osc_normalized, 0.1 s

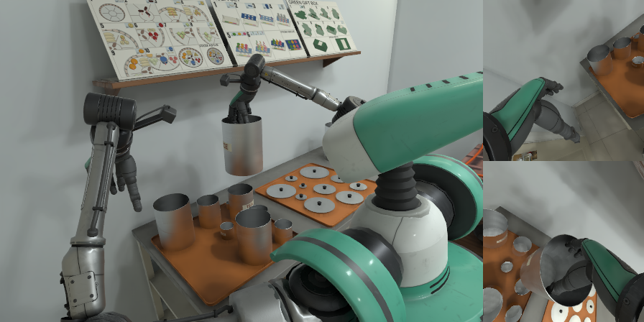R 623 -124 408, -10 -3 -99, 99 -11 -10, 96, tips 23 -2 126, 23 116 120, 5 112 126, -13 100 117, -19 34 62. L 445 346 393, 0 -1 -100, -100 0 0, 96, tips 15 12 123, 21 -106 124, 4 -106 125, -13 -107 122, -28 -104 102. Base. Camera -123 480 664, 73 -58 -37, -64 -76 -7

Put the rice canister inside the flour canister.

[0.000, 0.000, 0.000, 0.000, 0.000, 0.000, -1.00, 0.000, 0.000, 0.000, 0.000, 0.000, 0.000, 0.000, 0.000, 0.000, 0.000, 0.000, 0.000, 0.000, 0.000, 0.000, 0.000, 0.000, 0.000, 0.000, 0.000, 0.000, -1.00, 0.000, 0.000, 0.000, 0.000, 0.000, 0.000, 0.000, 0.000, 0.000, 0.000, 0.000, 0.000, 0.000, 0.000, 0.000, 0.008, -0.083, 0.000]
